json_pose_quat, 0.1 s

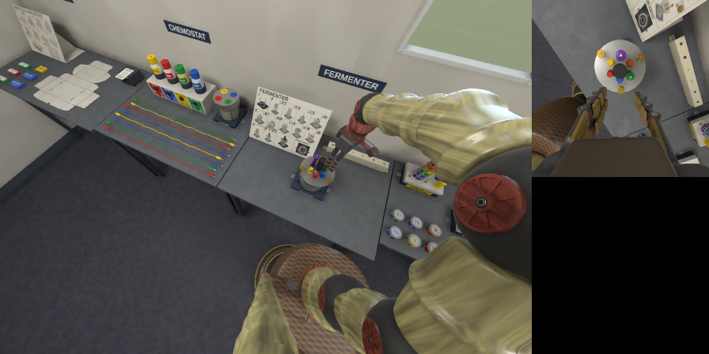R 495 109 1086, 1 1 -100, 89 -46 0, 54. Base. Camera 33 218 1722, 40 17 -90, 40 -92 0
{"arm": {"position": [0.495, 0.109, 1.086], "rotation": [0.003, -0.853, -0.522, -0.005], "gripper": 0.054}, "base": [0.000, 0.000, 0.000]}

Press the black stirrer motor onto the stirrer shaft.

{"arm": {"position": [0.470, 0.061, 1.096], "rotation": [0.002, -0.853, -0.522, -0.001], "gripper": 0.080}}
